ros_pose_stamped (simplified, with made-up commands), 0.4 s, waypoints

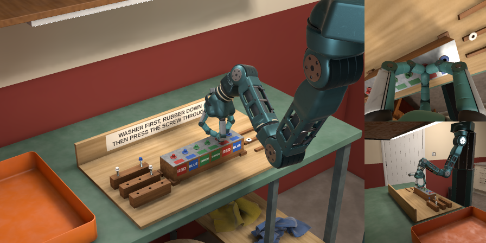R 449 -227 80, 2 -1 -100, -99 -13 -2, 4, tips 0 -11 135, 9 5 135, -9 5 135. Base. Camera -156 1149 987, 41 -77 -49, -88 -47 -1
pose: {position: {x: 0.4494, y: -0.2269, z: 0.0801}, orientation: {x: -0.752, y: 0.659, z: -0.010, w: 0.002}}
gripper: {position: 0.0044}
thumb: {thumb_x: 0.0000, thumb_y: -0.0106, thumb_z: 0.1348}
index: {index_x: 0.0088, index_y: 0.0051, index_z: 0.1353}
middle: {middle_x: -0.0092, middle_y: 0.0053, middle_z: 0.1353}
base: {forward: 0.0000, left: 0.0000, turn_left: 0.000}

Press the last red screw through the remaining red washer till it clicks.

pose: {position: {x: 0.4492, y: -0.2268, z: 0.0802}, orientation: {x: -0.752, y: 0.659, z: 0.000, w: 0.000}}
gripper: {position: 0.0000}
thumb: {thumb_x: 0.0000, thumb_y: -0.0026, thumb_z: 0.1300}
index: {index_x: -0.0022, index_y: -0.0009, index_z: 0.1274}
middle: {middle_x: 0.0018, middle_y: -0.0007, middle_z: 0.1274}
